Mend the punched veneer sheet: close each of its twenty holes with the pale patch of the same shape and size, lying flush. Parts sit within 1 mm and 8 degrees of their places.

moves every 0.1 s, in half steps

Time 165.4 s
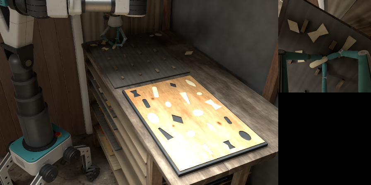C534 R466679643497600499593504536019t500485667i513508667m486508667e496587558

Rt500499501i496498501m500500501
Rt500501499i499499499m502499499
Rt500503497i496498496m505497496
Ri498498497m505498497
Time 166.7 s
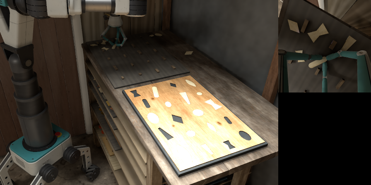C534 R466678643497600499593504536015t500486667i511507666m487508667e496587558

R506450484500498500500t500502499i499500500m502496499
R524442454500494500500e512470447
R549448416500490500500i500499500m502496498e516470405
R571462381500488500500e516476363
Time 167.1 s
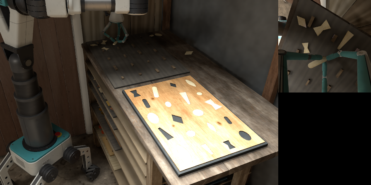C534 R470670637497600499592503539016t500485667i511507667m487508667e498583550

R584478363500486500500i499499499e507488348
R589488360500484500500e497492341
R591494362498484499500e487496354
R591496362498484499500t500503499m503496498e477500356
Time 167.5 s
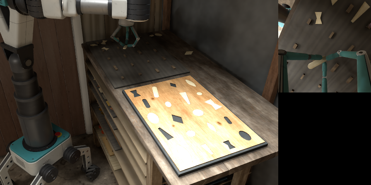C534 R485668613497600500588503547015t500485667i510506666m487508667e498581523

R588496362497484500500e469498359
R585498356497484500500
R580498355498484499500
R573498352498484499500m504496498
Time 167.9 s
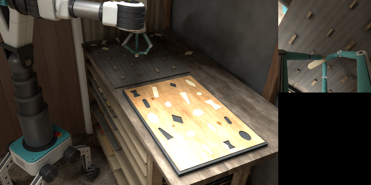C534 R501668589497600499583504555015t500485667i510506666m487508667e492580499

R564496349498484499500t500504498i499499500
R554496343498484499500e429500383
R544498339498482499500e424502384
R531498336498482499500e415506390
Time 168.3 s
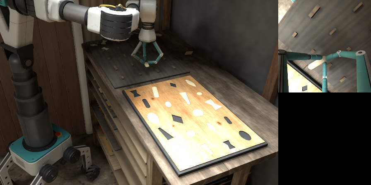C534 R511668562497600498578503563014t500485667i509505666m487508667e480580478

R518496336498484499500
R505496335498484499500i499500499m503495497
R494498333498484499500e391494406
R485500334497484500500e389496417
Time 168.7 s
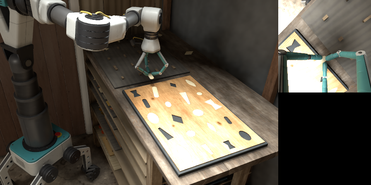C534 R514667533498600498571503571013t500485667i508505665m487508667e462580460

R478500336497488500500e385498425
R475502346497490500500e389498436
R473502366
R476512397500496500500
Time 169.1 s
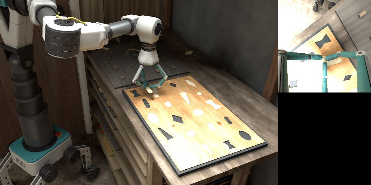C534 R510668506498600498566503575013t500485667i508505665m487508667e443579448

R484520433
R490522465
R495520485497500500500
R497514495
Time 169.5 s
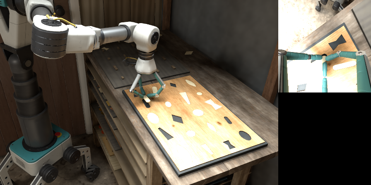C534 R508672497498600497565503576013t500485667i508505665m487508667e436578446

hold
hold
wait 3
R499496504
hold
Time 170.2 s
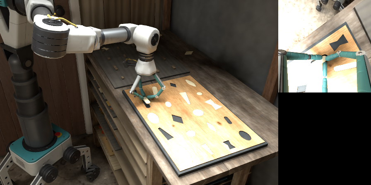C534 R508673497498600497565504576013t500485667i508505665m487508667e437578446

hold
R499498504
hold
hold
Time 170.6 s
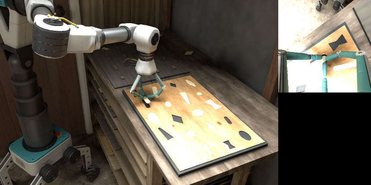C534 R508673498498600497565504576013t500485667i508505665m487508667e437578446

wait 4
R497504500501504498500
R498510499501506498500
R498514499500506500500
R499512502e510508504
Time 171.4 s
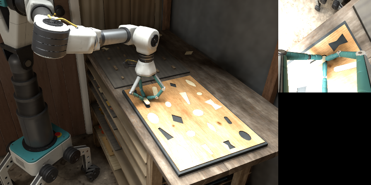C534 R508674497498600497567503574013t500485667i508505665m487508667e437578446

R497508503e506512502
R497504503e506508502
Rm502495498
hold
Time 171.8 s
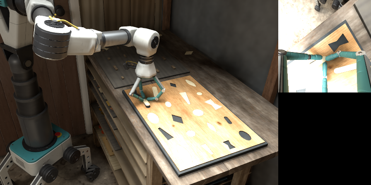C534 R508676498498600497568504574013t500485667i508505665m487508667e438579446

hold
hold
Rt500502499m501497499
Rt500499500m501500500
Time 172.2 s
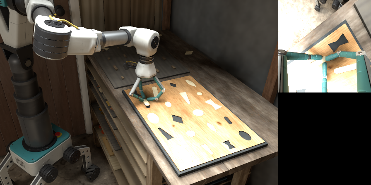C534 R508676498498600497568504574014t500485667i508505665m487508667e438579446

Ri501501500m499501500
Rt500498500i502501500m498501500
Rt500498500i505503501
Ri505503501
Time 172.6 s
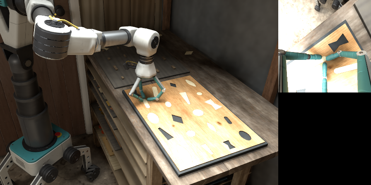C534 R508676498498600497568504574018t500483667i510506665m485509667e438579446

Ri505502502
hold
Ri502501501
R499496502
R499494502
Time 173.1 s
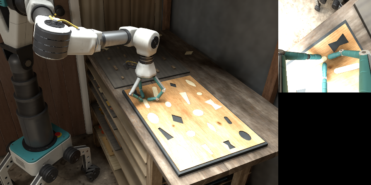C534 R508676498498600497568504574022t500483667i516509667m485509667e438579446

hold
hold
hold
R497486500t500497500i502501500m497502500
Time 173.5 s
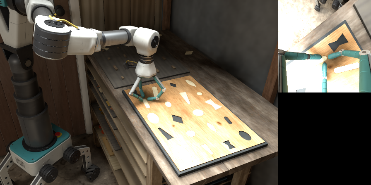C534 R508676498498600497568504574023t500482667i516509667m485509667e438579446

R499476504
R506466524500498500500
R515464553500496500500
R523468596500490500500e570510532
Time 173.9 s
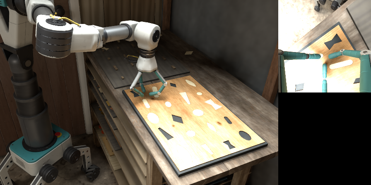C534 R510670503498600497567504574028t500480667i518510667m482511667e440578447

R527474631500488500500e597512550
R524482656500484500500e614512564
R517486663500484500500e619504576
R506492667500482500500e615504584
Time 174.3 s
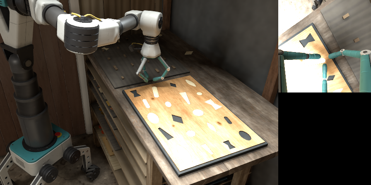C534 R514668528498600497560504580028t500480667i518510667m482511667e457580456

R496494666501482498500e609504591
R486498665501482498500e600504595
R478496663501482498500
R465498660502482501500
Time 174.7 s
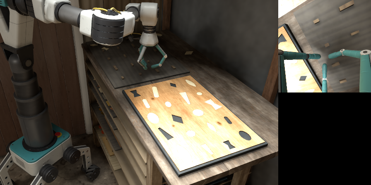C534 R512668557499600496551504586028t500480667i518510667m482511667e476580473

R453496658502482501500
R443498654502482501500
R433496651501480498500
R424496646501480498500e555500619
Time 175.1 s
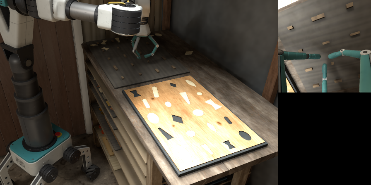C534 R503667583499600496540504591028t500480667i518510667m482511667e489581494

R415496644503480500500e547500626
R408498637502482501500e540496628
R400498633502482501500
R394498628500482500500
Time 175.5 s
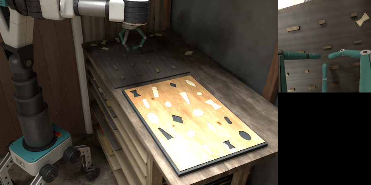C534 R487668607499600496530504595028t500480667i518510667m482511667e497580517

R391496626501482498500
R387496622503482500500
R385498620502482501500e496506639
R382502618502484501500e485500646
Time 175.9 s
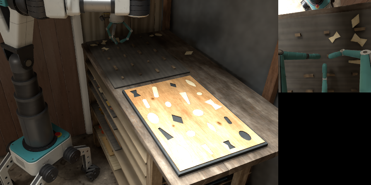C534 R469668629500600496520504598028t500480667i518510667m482511667e499582543

R383504613502488501500
R392510600502492501500
R408514582502494501500
R435520557
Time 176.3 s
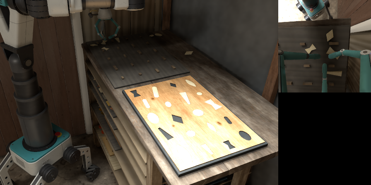C534 R451670646499600496515504599028t500480667i518510667m482511667e494583566

R460524537
R480522517
R490518505
hold
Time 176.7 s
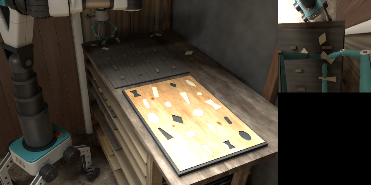C534 R448674649499600496514504599028t500480667i518510667m482511667e492586572

hold
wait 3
R497498497
hold
R497498497
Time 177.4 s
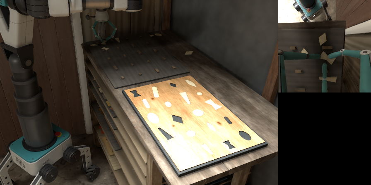C534 R448674649499600497514504599028t500480667i518510667m482511667e492586572

R497498497
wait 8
R498506499500498497500
R497516497
R498522496
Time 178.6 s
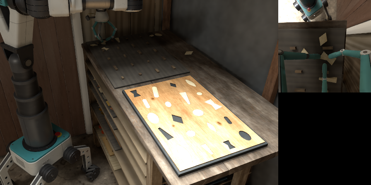C534 R448675648500600496513503599028t500480667i518510667m482511667e492587572

R497522497
R498516499
R497510500
R497504500
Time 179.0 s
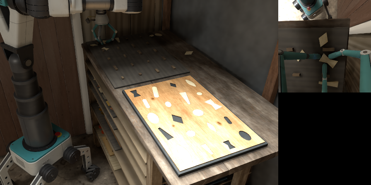C534 R448679648500600496513504599028t500480667i518510667m482511667e492588572

hold
hold
Rt500504501i496498501m504498501
hold
Rt500504500m504498500
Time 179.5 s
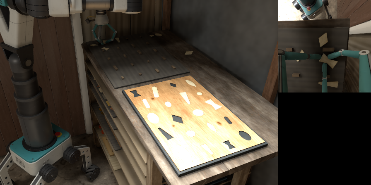C534 R448679648500600496513503599022t500483667i515508667m485509668e492589572

Rt500505500i496498500m504497500
Rt500505500i499500500m500499500
Rt500501499i498499499m502499499
Rt500502498i495497497m506497497
Rt500502498i494497497m506497497
